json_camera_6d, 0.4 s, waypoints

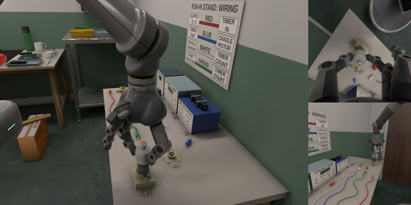R -30 125 519, -2 90 44, -81 -27 52, 32, tips 0 -29 175, 30 95 176, 0 27 177, -30 96 176. Camera 1221, 2 -90 -44
{"arm": {"position": [-0.030, 0.125, 0.519], "rotation": [-0.592, 0.338, -0.732, -0.806, -0.275, 0.525], "gripper": 0.032, "thumb": [0.000, -0.029, 0.175], "index": [0.030, 0.095, 0.176], "middle": [0.000, 0.027, 0.177], "ring": [-0.030, 0.096, 0.176]}}

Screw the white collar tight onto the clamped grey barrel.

{"arm": {"position": [-0.027, 0.124, 0.522], "rotation": [-0.627, 0.334, -0.704, -0.779, -0.290, 0.556], "gripper": 0.036, "thumb": [0.000, -0.031, 0.176], "index": [0.030, 0.095, 0.176], "middle": [0.000, 0.030, 0.178], "ring": [-0.030, 0.096, 0.176]}}
